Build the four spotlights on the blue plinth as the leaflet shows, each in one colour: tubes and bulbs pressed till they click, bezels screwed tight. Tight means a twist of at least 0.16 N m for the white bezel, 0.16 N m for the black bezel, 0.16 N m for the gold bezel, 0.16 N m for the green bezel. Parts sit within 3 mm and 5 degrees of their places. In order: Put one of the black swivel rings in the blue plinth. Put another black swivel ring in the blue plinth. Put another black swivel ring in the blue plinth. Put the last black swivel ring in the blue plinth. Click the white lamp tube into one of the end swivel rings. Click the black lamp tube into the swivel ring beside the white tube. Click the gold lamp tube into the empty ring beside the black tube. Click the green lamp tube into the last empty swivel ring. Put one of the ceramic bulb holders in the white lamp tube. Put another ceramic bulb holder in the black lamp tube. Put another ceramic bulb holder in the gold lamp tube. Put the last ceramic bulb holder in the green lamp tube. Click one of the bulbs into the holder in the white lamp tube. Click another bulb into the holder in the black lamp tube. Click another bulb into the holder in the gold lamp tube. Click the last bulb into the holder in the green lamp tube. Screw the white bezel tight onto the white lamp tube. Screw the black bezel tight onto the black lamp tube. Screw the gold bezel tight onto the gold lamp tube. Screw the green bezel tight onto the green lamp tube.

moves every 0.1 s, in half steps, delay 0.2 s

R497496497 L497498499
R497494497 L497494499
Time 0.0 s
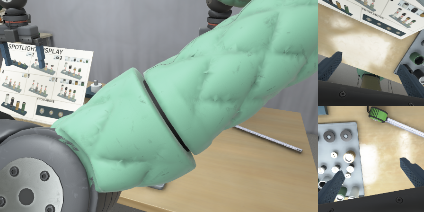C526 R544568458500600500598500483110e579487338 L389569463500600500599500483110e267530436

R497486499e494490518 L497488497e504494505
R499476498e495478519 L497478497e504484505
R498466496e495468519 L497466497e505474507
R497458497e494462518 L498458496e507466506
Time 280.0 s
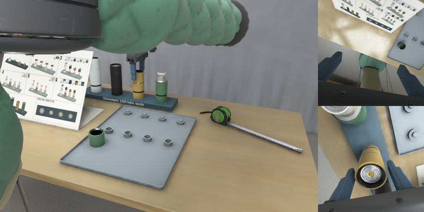C526 R477601531500600500466500406062e541526421 L388513463500600500599500483110e266474435

R500496500500398500500
R502496499500402500500e481502510
R501496497500402500500
R503496497502400499500e481502512
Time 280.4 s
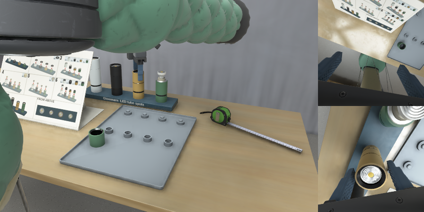C526 R477601531500600500541500409062e541524421 L388513463500600500599500483110e266474435

R503498497500400500500
R503496497500400500500e481502512
R501498497500400500500
R501496497500402500500
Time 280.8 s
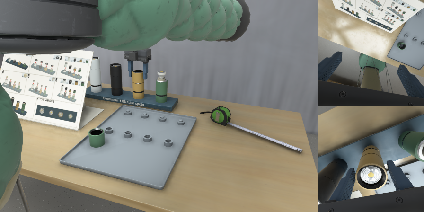C526 R478601531500600500593500462062e541523422 L388513463500600500599500483110e266473435

R500498496500400500500e479504513
R501498497500400500500
R501496497500400500500e481502510
R501498497500400500500
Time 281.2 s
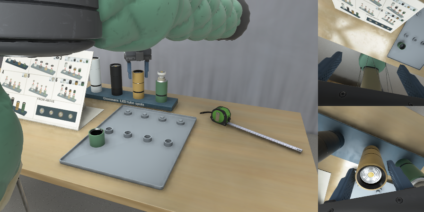C526 R477602530500600500593500537062e541522422 L388513463500600500599500483110e266474435

R501496497502400499500
R501498497501400502500e482504510
R503498497500400500500
R501496497502400499500
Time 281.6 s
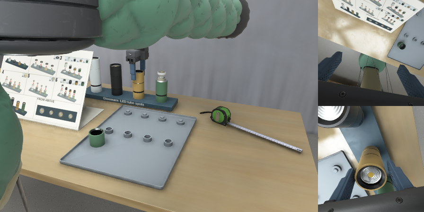C526 R477601531500600500541500591062e541521422 L388513463500600500599500483110e266474435

R501496497500400500500e479504513
R501496497500398500500
R501494497500398500500
R503498497500400500500e483508507
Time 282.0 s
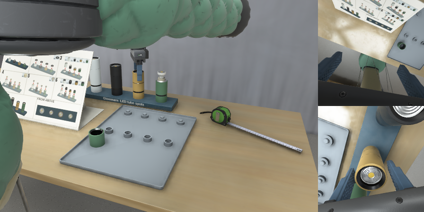C526 R477602530500600500467500594062e541520422 L388513463500600500599500483110e266474435

R503498497500400500500
R501496497500398500500e481504510
R501498497501398502500
R501496497501400502500e482506510
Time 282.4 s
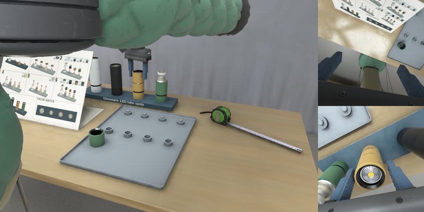C526 R477601531500600500411500545062e541519422 L388513463500600500599500483110e266474435

R503498497502408499500
R501494497502442499500
R501498497500480500500
hold
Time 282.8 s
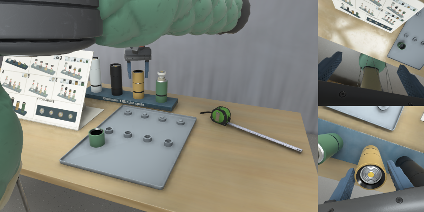C526 R477601531500600500404500472062e541518422 L388513463500600500599500483110e266474435

R501498497500500500484
hold
hold
hold
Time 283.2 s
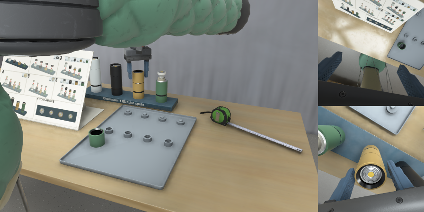C526 R477601531500600500407500463062e541519422 L388513463500600500599500483110e266474435

hold
R501496497500502500494
hold
hold
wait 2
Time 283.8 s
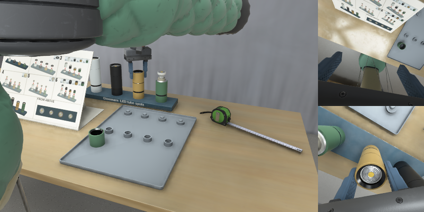C526 R477601531500600500407500464051e541519423 L388513463500600500599500483110e266474435

hold
R502496495
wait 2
R500496496500542500500
R501496497500584500500e482510508
R500496496500600500500
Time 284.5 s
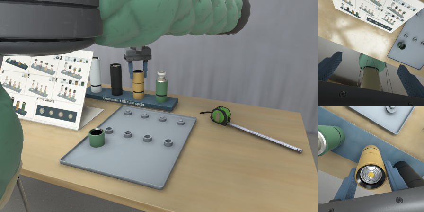C526 R477601531500600500405500468051e541519422 L388513463500600500599500483110e266474435

R500496496500600500500e481510510
R500496496501600502500
R500496496500598500500
R500496496500600500500e481512510
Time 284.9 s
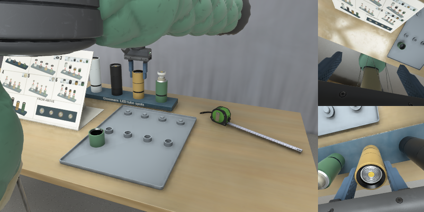C526 R478602531500600500409500542051e541519422 L388513463500600500598500483110e266474435

R500496496501602502500
R500496496500600500500e481512510
R501496497500600500500
R499496498501600502500e481512510
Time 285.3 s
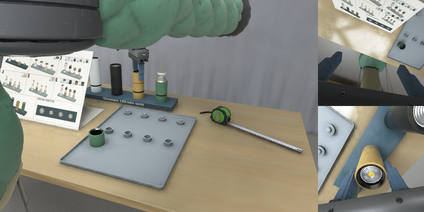C526 R478602530500600500464500593051e541520422 L388513463500600500599500483110e266474435

R499496498501602502500
R499496498500602500500
R499496498500600500500e482514508
R499496498501600502500
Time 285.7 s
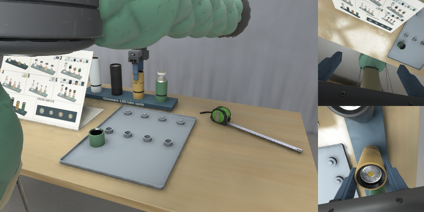C526 R478602530500600500538500592051e541520422 L388513463500600500599500483110e266474435

R499496498501600502500e482510510
R499496498500602500500
R500496500500602500500
R500496500501602502500e481514510
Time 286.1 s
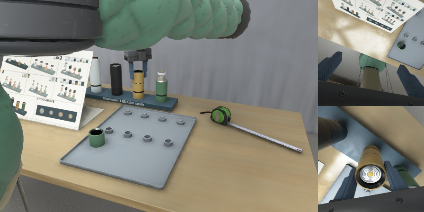C526 R478602530500600500595500531051e541521422 L388513463500600500599500483110e266474435

R502496499501602502500
R502496499500600500500
R502496499500600500500e481512510
R502496499501602502500
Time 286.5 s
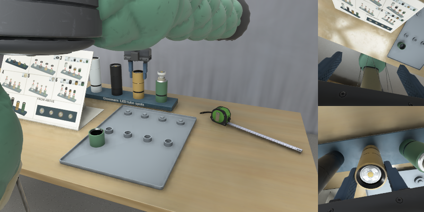C526 R477602530500600500594500465051e541522422 L388513463500600500599500483110e266474435

R502496499500600500500
R502496499500602500500e482514508
R502496499500602500500
R502496499500602500500e482512508
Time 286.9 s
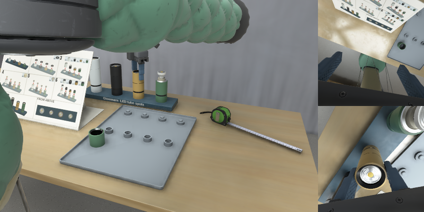C526 R477602530500600500543500410051e541524421 L388513463500600500599500483110e266474435

R504496498500600500500
R503496497500600500500
R503496497500594500511e483512507
R503496497500556500500
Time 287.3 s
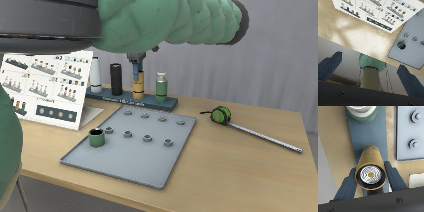C526 R477602530500600500467500406051e541525421 L388513463500600500599500483110e266474435

hold
hold
R501496497500492500500
R501496497500458500500
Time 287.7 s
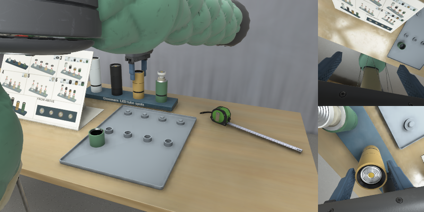C526 R478602530500600500437500423062e541526421 L388513463500600500599500483110e266474435

R501498497500420500500
R501498497500402500500e479502513
R501496497500400500500
R501496497500398500500e482498510
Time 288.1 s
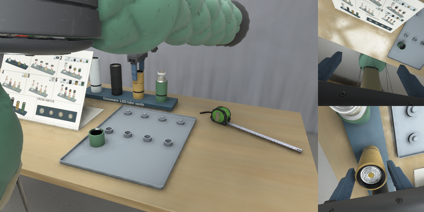C526 R477602530500600500473500404062e541526421 L388513463500600500599500483110e266474435

R501498497501398502500
R501496497501400502500e481500512
R503496497500402500500
R501496497502400499500
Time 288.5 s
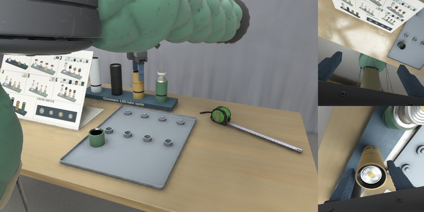C526 R477602530499600500548500412062e541524421 L388513463500600500599500483110e266474435

R501498497500402500500e479502513
R503496497500400500500
R502494499500398500500
R501498497500400500500e481504510
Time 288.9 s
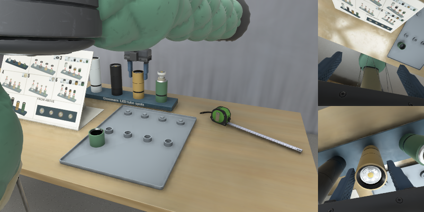C526 R477602530500600500595500469062e541523422 L388513463500600500599500483110e266474435

R501498497502402499500
R501496497502400499500
R500498496500400500500e479504513
R501496497500398500500
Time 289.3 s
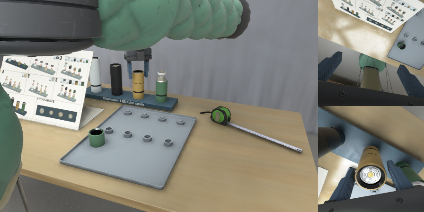C526 R478601531500600500590500544062e541522422 L388513463500600500599500483110e266474435

R501496497500402500500
R501498497500398500500e481506510
R503498497500398500500
R503496497502402499500e481504512
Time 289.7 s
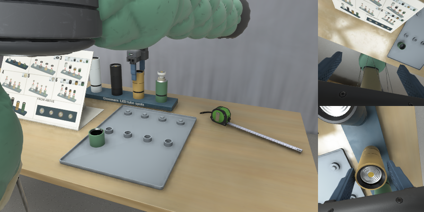C526 R477602530500600500533500594062e541521422 L388513463500600500599500483110e266474435

R501496497502400499500
R501494497500400500500
R501498497500402500500e479504513
R501498497500400500500
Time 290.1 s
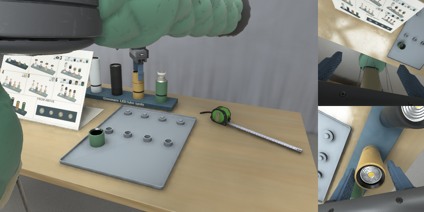C526 R477601530500600500458500591062e541520422 L388513463500600500599500483110e266474435

R501496497500402500500
R503496497500402500500e482506510
R503496497500402500500
R501496497501400502500
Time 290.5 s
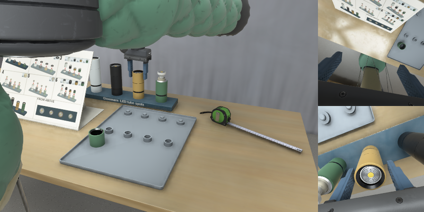C526 R477602530500600500407500536062e541520422 L388513463500600500599500483110e266474435

R501498497501408502500e482506510
R503498497500444500500
R501496497502480499500
hold
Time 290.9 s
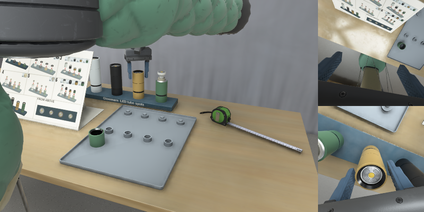C526 R478601530500600500405500468062e541519422 L388513463500600500599500483110e266474435

R501496497500500500484
hold
hold
hold
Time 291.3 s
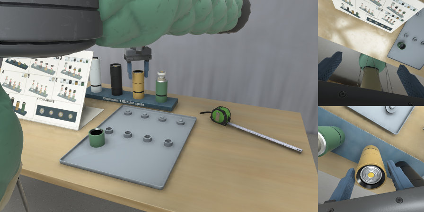C526 R477601530500600500407500464059e541518422 L388513463500600500599500483110e266474435

hold
R501498497500500500493
R501498497500500500504
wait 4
R501498497500542500500
R501498497500586500500
R501498497500600500500e481512510
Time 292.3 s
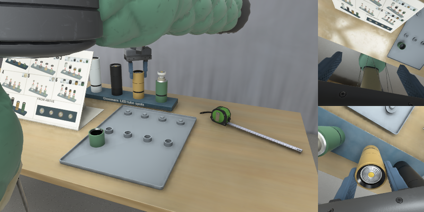C526 R477601530500600500405500468051e541518423 L388513463500600500599500483110e266474435

R501498497500600500500
R501498497500602500500
R501498497500600500500e481510510
R501498497500602500500
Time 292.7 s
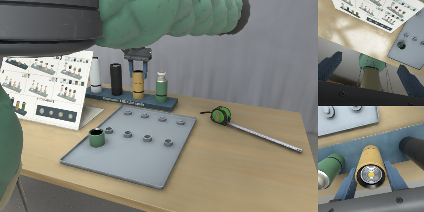C526 R478601530500600500409500542051e541519422 L388513463500600500599500483110e266474435

R501498497500602500500
R501498497500600500500e481514510
R501498497500600500500
R501498497500598500500e481512510
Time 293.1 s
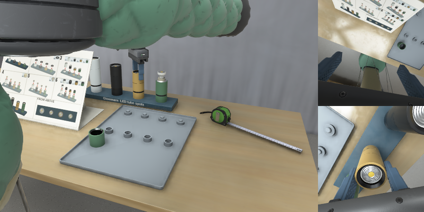C526 R478601530500600500465500594051e541520422 L388513463500600500599500483110e266474435

R501498497501602502500
R501498497500600500500
R501498497500600500500e481512510
R501498497501602502500
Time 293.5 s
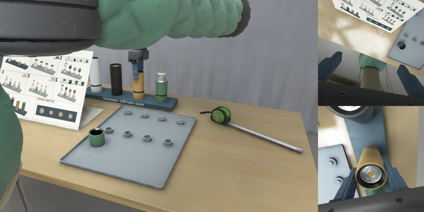C526 R478602530500600500547500588051e541521422 L388513463500600500599500483110e266474435

R501498497501600502500
R501498497501600502500e482514510
R501498497501600502500
R501498497500602500500e481510510
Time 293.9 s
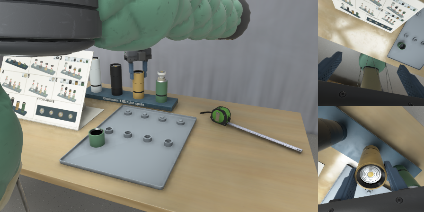C526 R478602530500600500592500540051e541522422 L388513463500600500599500483110e266474435

R501498497501602502500
R501498497501600502500
R502498499500598500500e479512511
R501498497501600502500
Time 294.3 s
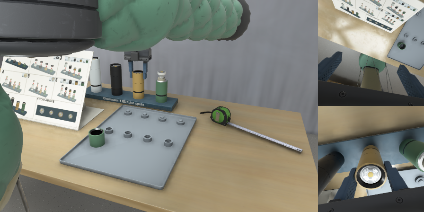C526 R477602530500600500593500464051e541522422 L388513463500600500599500483110e266474435

R501498497501602502500
R502498499500602500500e483516505
R501498497500602500500
R501498497500600500500e482514508
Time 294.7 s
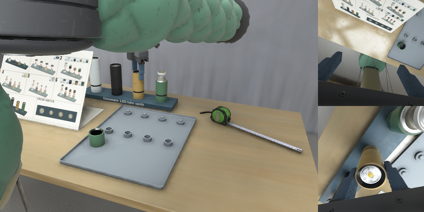C526 R477602530500600500542500409051e541524421 L388513463500600500599500483110e266474435

R501498497500598500500
R501498497500600500500e482514508
R501498497500594500511
R503498497500558500500
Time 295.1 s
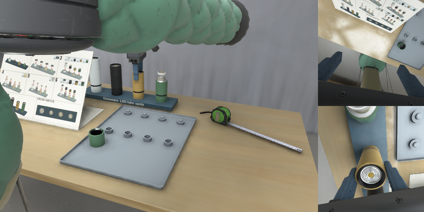C526 R477602530500600500467500406051e541525421 L388513463500600500599500483110e266474435

hold
hold
R501496497500492500500
R501496497500458500500e482500510
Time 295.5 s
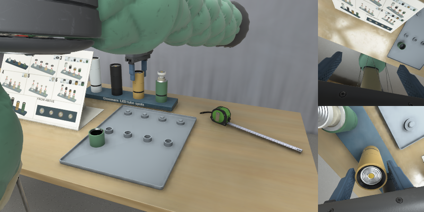C526 R478602530500600500437500423062e541526421 L388513463500600500599500483110e266474435

R501496497500420500500
R501496497500402500500
R501498497501398502500e481502512
R501498497501400502500
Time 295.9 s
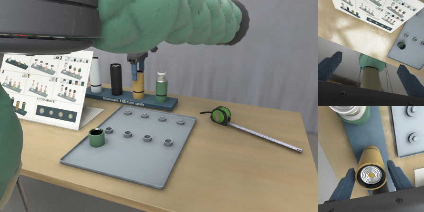C526 R477602530500600500473500404062e541525421 L388513463500600500599500483110e266474435

R501496497500400500500e479500513
R501496497500400500500
R502494499502398499500e481502512
R503498497502398499500
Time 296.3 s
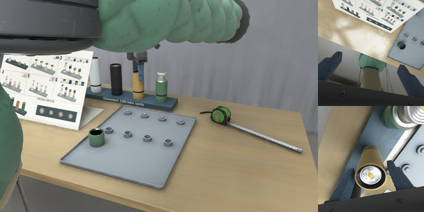C526 R477602530500600500548500412062e541524421 L388513463500600500599500483110e266474435

R503496497500400500500e482502510
R501496497500400500500
R501496497500400500500e479502513
R500498496500400500500
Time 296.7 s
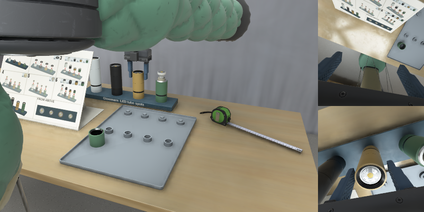C526 R478602530500600500596500471062e541523421 L388513463500600500599500483110e266474435

R501496497500404500500
R501498497500442500500
R501498497500482500500
hold
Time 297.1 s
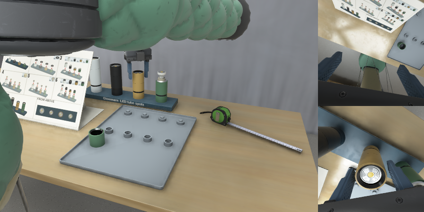C526 R477602530500600500592500540062e541522422 L388513463500600500599500483110e266474435

R501498497500500500484
hold
hold
hold
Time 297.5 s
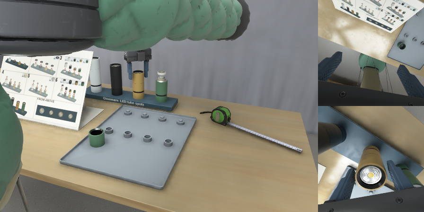C526 R477602531500600500590500543052e541522422 L388513463500600500599500483110e266474435

R503496497500508500500e482502510
R503496497500544500493e482504510
R503496497500584500504
R501496497500602500500e482516508
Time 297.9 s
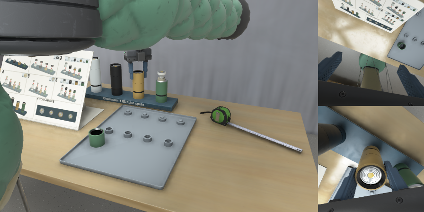C526 R477602531500600500593500537052e541522422 L388513463500600500599500483110e266474435

R501496497500606500500
R501496497500604500500e482512508
R501496497500602500500
R501496497500604500500e481510510
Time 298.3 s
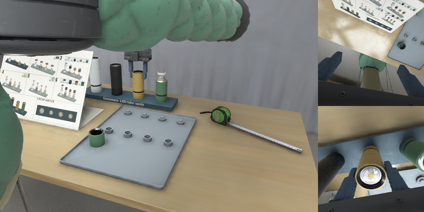C526 R478602531500600500592500461052e541523422 L388513463500600500599500483110e266474435

R501496497500604500500
R501496497500600500500
R501496497500596500500e482514508
R501496497500576500500
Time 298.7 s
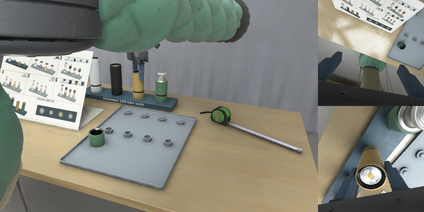C526 R478602530500600500538500407052e541524421 L388513463500600500599500483110e266474435

R501496497500556500500
R501496497501530502500
hold
hold
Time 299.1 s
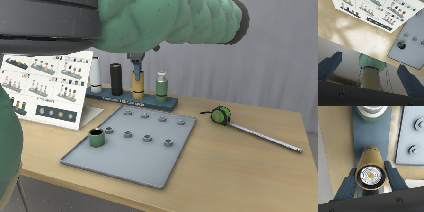C526 R478602530500600500489500401052e541525421 L388513463500600500599500483110e266474435

R501498497500502500512
hold
hold
hold
R501496497
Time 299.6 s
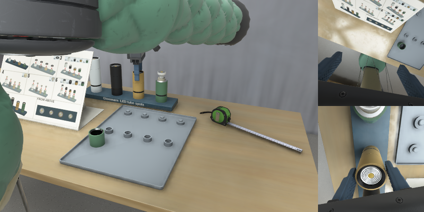C526 R478602530500600500487500401064e541525421 L388513463500600500599500483110e266474435

hold
R501492497
R501476497
R500458496
R501436491500498500500e493472509
